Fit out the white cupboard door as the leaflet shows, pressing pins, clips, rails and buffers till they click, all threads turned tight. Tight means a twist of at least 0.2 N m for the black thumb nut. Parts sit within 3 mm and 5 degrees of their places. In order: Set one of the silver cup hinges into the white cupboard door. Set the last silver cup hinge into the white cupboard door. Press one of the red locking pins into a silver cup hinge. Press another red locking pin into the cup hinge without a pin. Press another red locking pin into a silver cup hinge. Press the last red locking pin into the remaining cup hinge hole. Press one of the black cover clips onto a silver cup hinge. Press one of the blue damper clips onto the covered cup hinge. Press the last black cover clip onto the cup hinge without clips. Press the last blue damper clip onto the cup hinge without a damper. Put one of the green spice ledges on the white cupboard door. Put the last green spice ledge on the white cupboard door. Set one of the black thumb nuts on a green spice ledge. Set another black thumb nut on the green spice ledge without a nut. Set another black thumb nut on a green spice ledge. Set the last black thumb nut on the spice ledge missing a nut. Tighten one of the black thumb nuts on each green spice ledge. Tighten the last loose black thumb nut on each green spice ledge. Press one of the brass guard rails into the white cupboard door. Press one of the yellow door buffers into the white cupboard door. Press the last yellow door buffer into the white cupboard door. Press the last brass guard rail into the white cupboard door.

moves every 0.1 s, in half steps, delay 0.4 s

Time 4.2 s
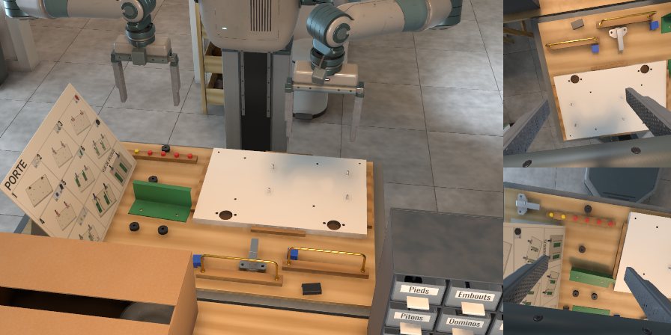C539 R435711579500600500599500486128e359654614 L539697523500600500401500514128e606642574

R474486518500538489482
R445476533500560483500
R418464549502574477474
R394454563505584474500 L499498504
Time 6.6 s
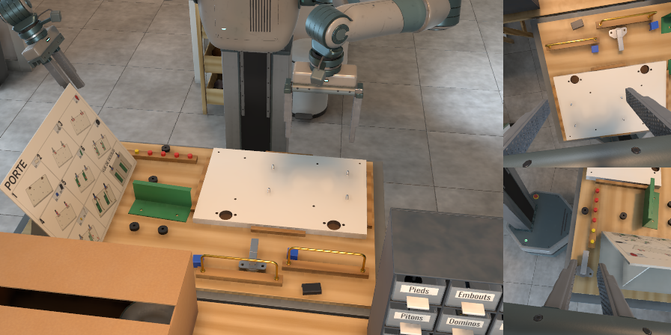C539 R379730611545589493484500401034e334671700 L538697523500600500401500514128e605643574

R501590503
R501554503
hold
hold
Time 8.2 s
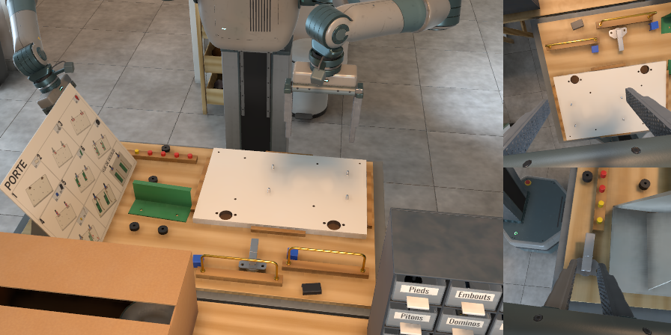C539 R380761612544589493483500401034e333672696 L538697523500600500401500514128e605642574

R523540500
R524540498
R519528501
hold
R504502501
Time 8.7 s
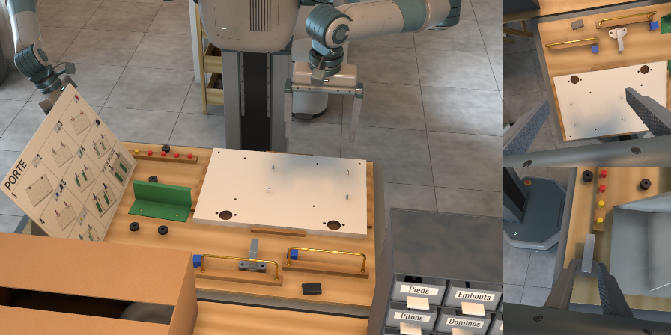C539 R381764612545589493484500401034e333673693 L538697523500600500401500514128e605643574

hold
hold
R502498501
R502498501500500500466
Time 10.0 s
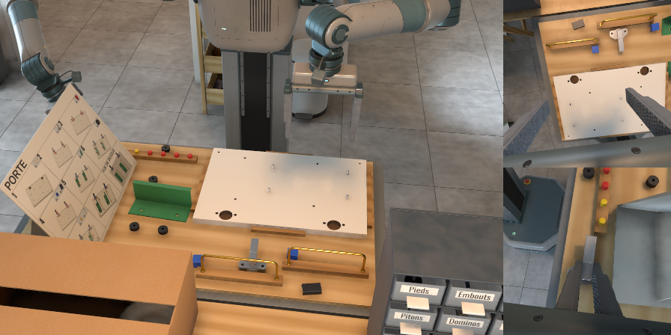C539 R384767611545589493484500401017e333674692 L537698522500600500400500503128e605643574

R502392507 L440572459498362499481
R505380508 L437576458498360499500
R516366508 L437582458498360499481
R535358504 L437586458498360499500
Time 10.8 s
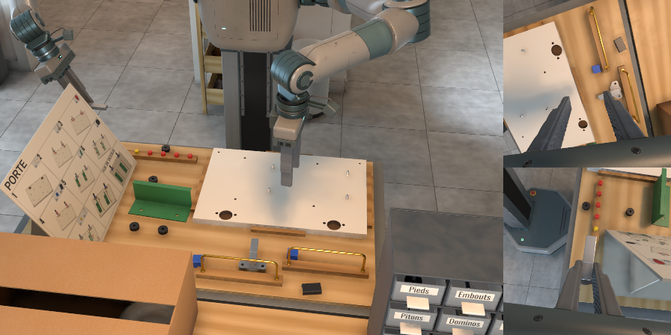C539 R385731612544589493484500401017e333670699 L519719510501600501491501400055e584649564

R649474437500506500500 L445622463498364499500
R653498426501516503500e515464335 L452626470498372499500
R651518419504530506500 L466618477496392499500
R647532413505540508500 L479602488497418501500
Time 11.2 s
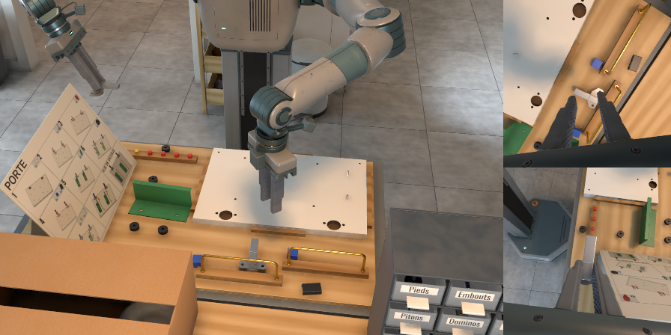C539 R401715607544590493484500401017e332668686 L509736503500600501565501424035e570657561

R644544408505550510500 L493572495497448501500
R636552403505558510500 L500542500497472501500
R629560398503564510500e596488307
R621564395501568509500e610496315
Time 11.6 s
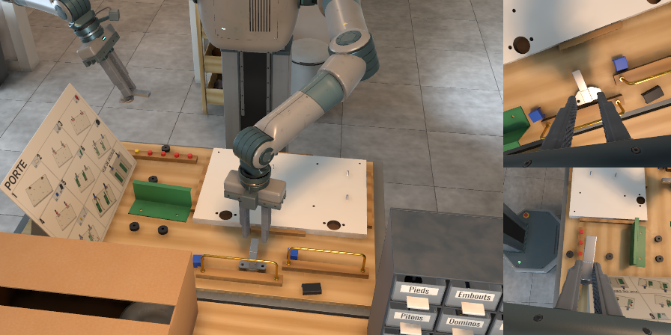C539 R425717594540591490471502404017e336663657 L501756498501600501598500478035e558669559

R616570393499572508500e623506326
R613572390497576508500
R608578386494580504500
R604578385490582503500
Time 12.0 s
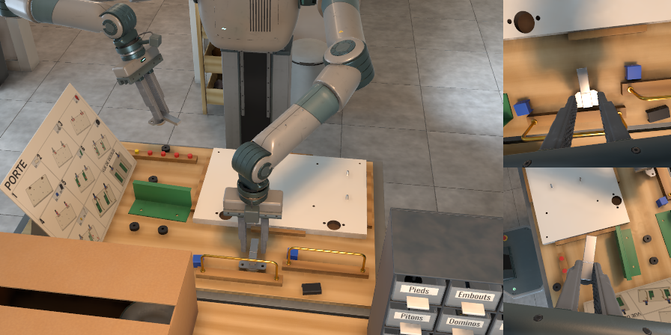C539 R446726577529594482441503419017e350660625 L501762498500600500600500491035e557671559

R598582383487584502500
R592584382484584498500
R584584386482580498500e651574419
R572580396481574495500e637576439
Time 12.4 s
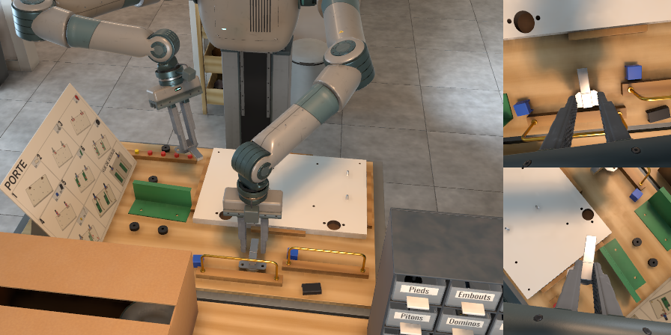C539 R464739559515595471412499452017e372665599 L501762498500600500600500490035e557672559

R554570417482558496500e606564460
R533556446486540497500
R515540471
R504522489494510498500
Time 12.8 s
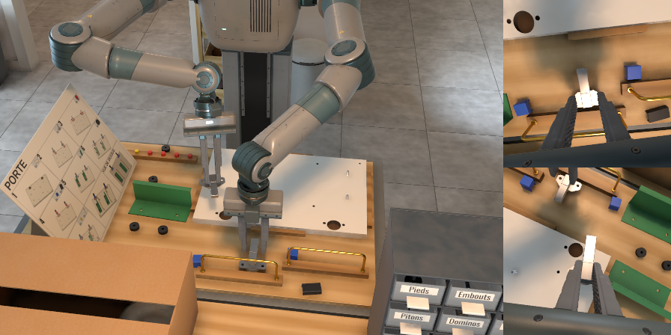C539 R478752540500592460400498496017e397676584 L501762498500600500600500490035e557671559

hold
hold
hold
hold
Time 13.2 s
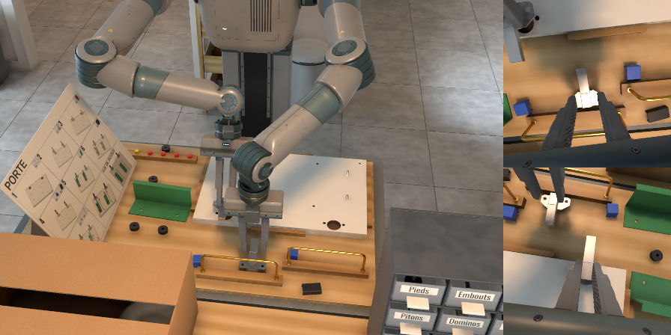C539 R483760533494589455401500513017e406683581 L501762498500600500600500490035e557671559

hold
hold
R497498501 L501496504
L501494504
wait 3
R499512502
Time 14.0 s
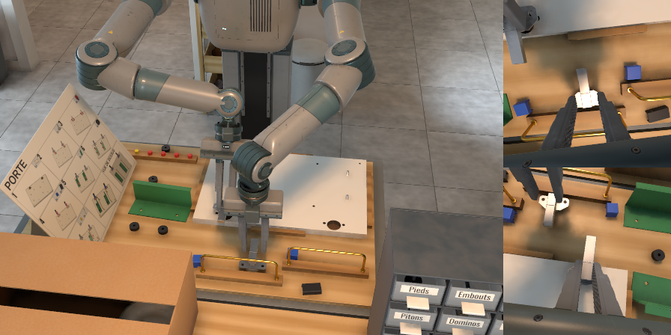C539 R483761532494589455401500514017e406683582 L501762498500600500600500490035e557671559

R501526503
R501536503
R501534503
hold
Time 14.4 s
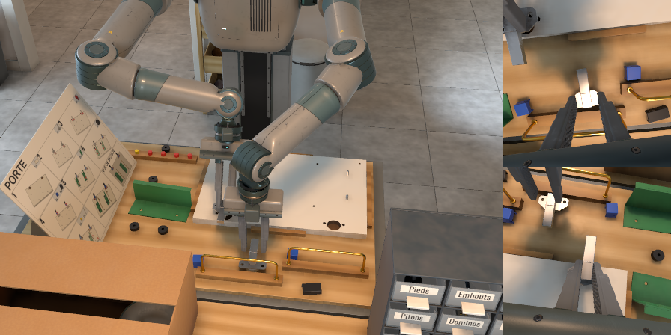C539 R483761532494589455401500514017e406683582 L501761498500600500600500490035e557671559

R499510502
hold
hold
L497514501
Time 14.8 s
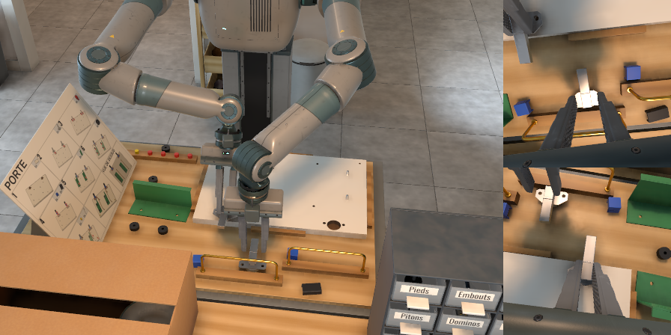C539 R483767532494589455401500514017e406687582 L501761498500600500600500490035e557671559

L494532498500498500500
L494546498
L496548499
L499532502
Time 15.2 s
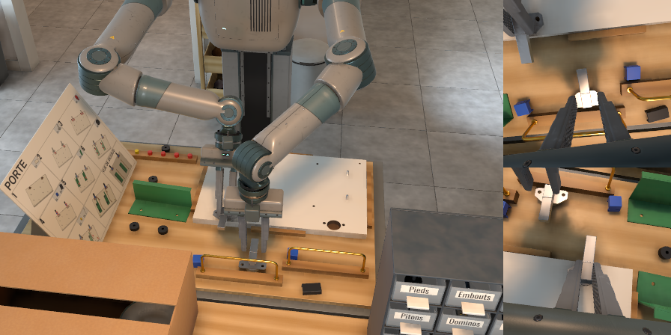C539 R483767532494589455401500514017e406688582 L501762498500600500600500490035e557671559

L501516503
hold
hold
L501498503
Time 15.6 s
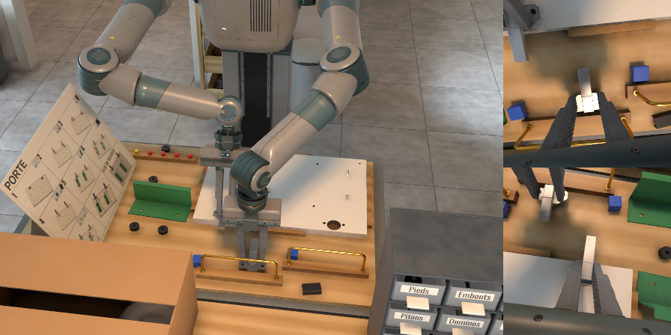C539 R483767532494589455401501514017e406688582 L500769498500600501600500491035e554677559

hold
R499500502501500503510 L501498503500500500465
hold
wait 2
R502488507 L501486504500504500500
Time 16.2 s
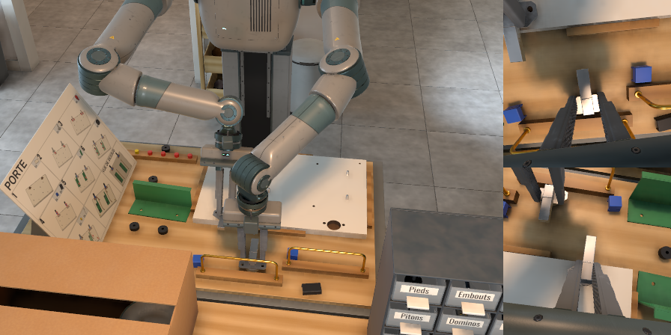C539 R483767532494589455401501514017e406688582 L501770498500600500600500491035e554677559

R502472513 L501464504500508500500
R501458522502496501500 L506438506500526500500
R494450523503490503500 L517420511500554500500
R479450535510470512500e473450503 L534416519500584500500
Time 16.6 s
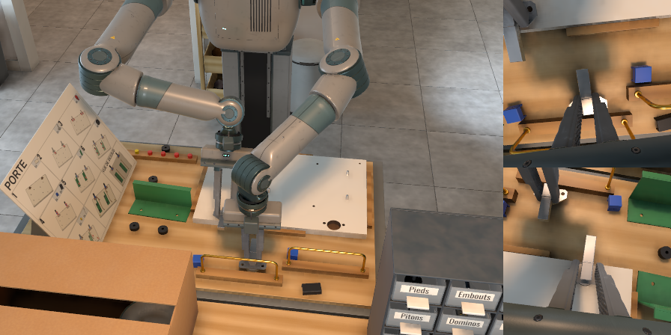C539 R483767532493589455401499514027e407687582 L501770498500600500600500491018e554677559

R457452553522444523500e456432510 L552424527500606500500
R436460577531418531500e436420519 L568438535499622502500
R422470597537398533500 L579454541500630500500
R409482609540388531500 L584466545502634501500e598478517
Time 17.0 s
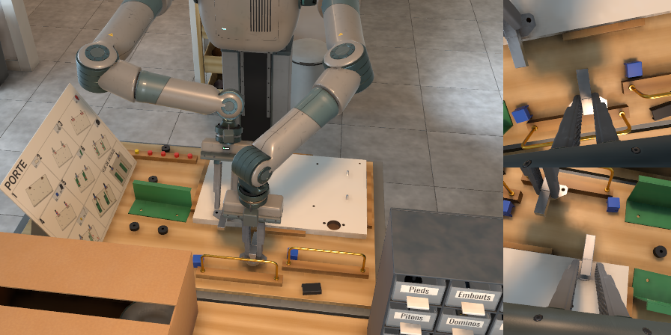C539 R482761535494590456401498510027e404682582 L502761498500600500596500473018e560670559

R401490619541382528500 L587478547502634501500
R395498625539382521500 L589488547502636501500
R391506630538386514500 L591498548500636500500
R389510630533398508500 L591504548500636500500
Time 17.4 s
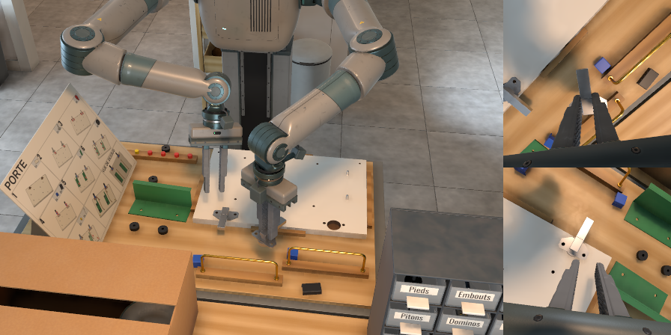C539 R472755547496595469408484464027e392670586 L513751504500600499557499418018e577664561

R389516630528414504500e394498585 L591510548500636500500
R389520628523438502500e397502590 L587516547501636498500e578510533
R389524623515462501500e400506600 L586522544501636498500
R396526615508480501500 L580528542501636498500
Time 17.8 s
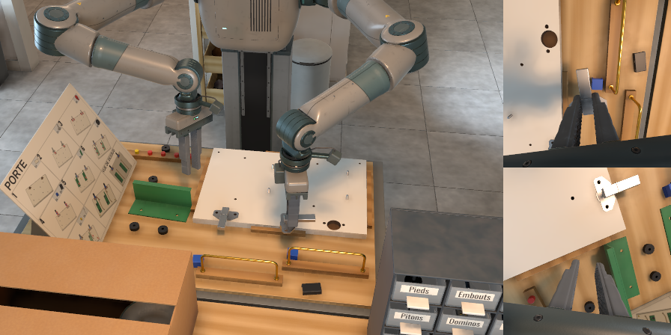C539 R455755567499599488452489413027e374665597 L528750511499600499484499401018e594663566

R407528602 L575536540500636500500
R428530580 L560542533500622500500
R453530553 L543544522500598500500
R475524529 L525538513501568498500
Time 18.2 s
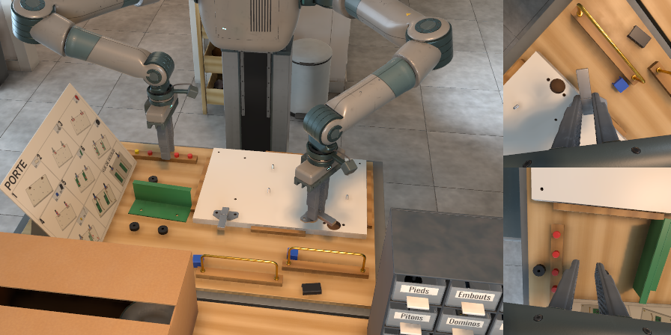C539 R437758587500600498484498401027e357666614 L542753518500600500420499441018e608664572

L511524506
hold
L501500503500504500500
hold
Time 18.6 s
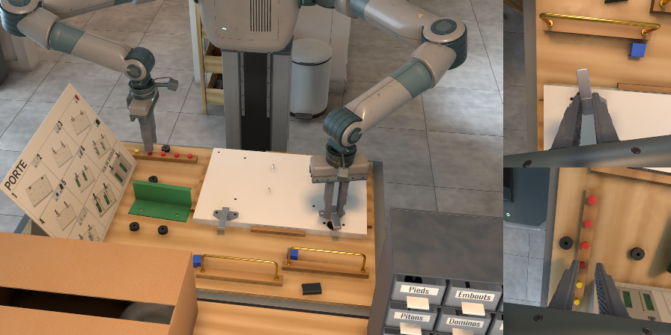C539 R426763600500600499487499401027e349670625 L552760523499600500400499502018e615669575

hold
L499512502
L497528501497500501500e488512491
L497538501
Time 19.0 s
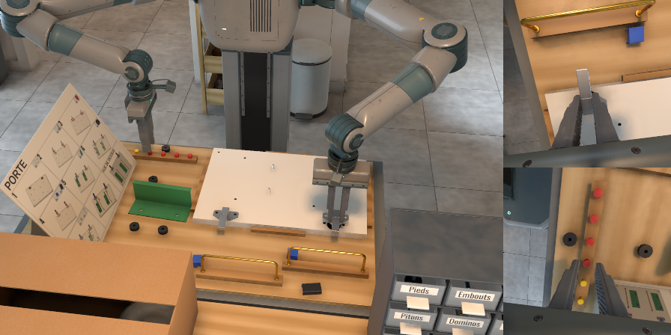C539 R425764601500600500487500401027e349670626 L552762523500600500401500513018e615670575

L497534501
L499520502
hold
hold
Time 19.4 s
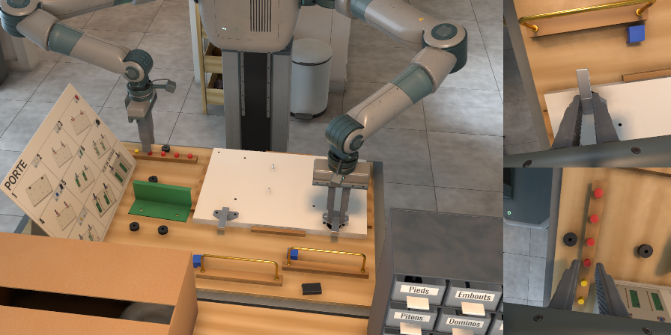C539 R425764601500600500487500401027e349670626 L552765523500600500401500513018e615671575

hold
R501508503500474500500
R503518503500450500500e506500489
R503530503500450500500
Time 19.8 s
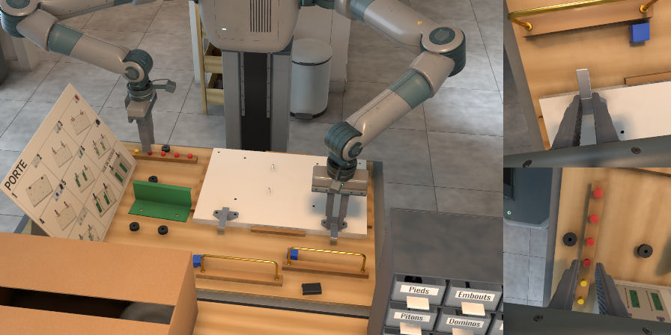C539 R425764601500600500487500401027e349670626 L552768523499600499401500513018e614672575

R502532501500468500500
R501526503
hold
hold
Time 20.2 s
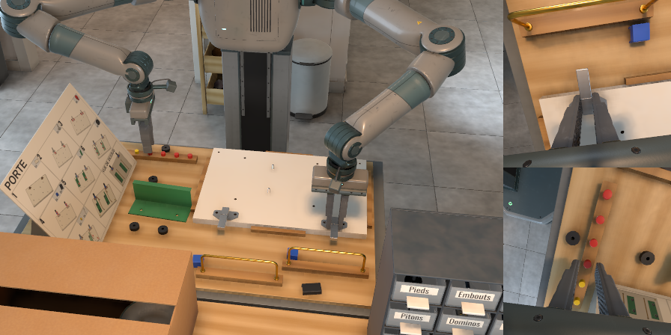C539 R425767601500600500506500400027e349670625 L552768523500600499401500513018e614672575

hold
hold
hold
R499498502500500500473 L499500502500500500510
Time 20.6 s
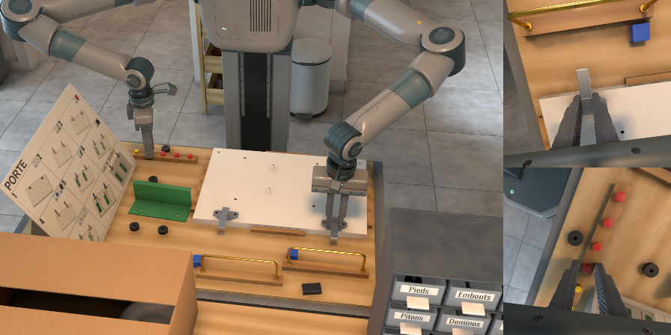C539 R425770601500600500512500401027e350672624 L552768523500600499401500513018e614672575

hold
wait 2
R502496501 L501494503
R502478501 L501480503
R504456499 L499462502
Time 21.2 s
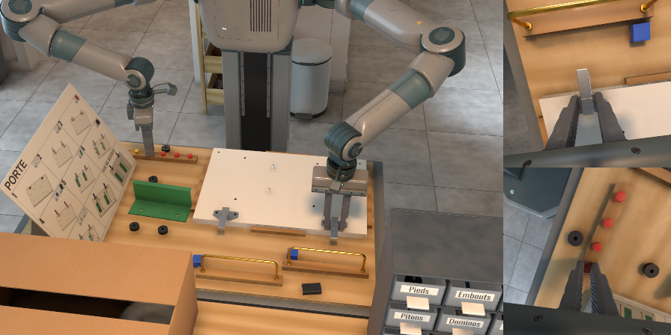C539 R425770601500600500512500401011e350672624 L552769523500600499401500513028e614672575

R512436490500502500500 L492442499500492500500
R525428471500506500500 L484430498500484500500
R548430443500508500500e542452443 L469420493500472500500
R570434413500510500500e569452415 L459418489500466500500
